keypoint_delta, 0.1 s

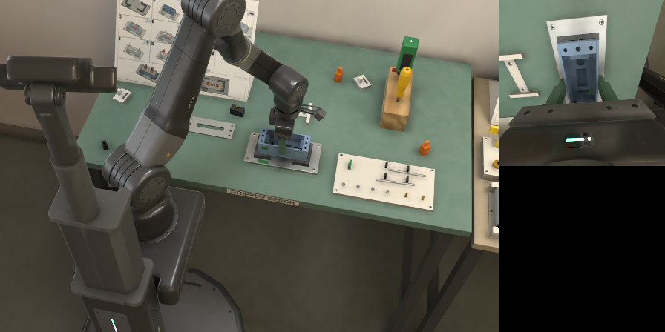R 122 1374 1107, 0 100 0, -20 0 -98, 58. Base. Camera 1432, 1 80 60, 100 -2 0

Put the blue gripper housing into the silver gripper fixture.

R500502500498500491502500510 B500500500
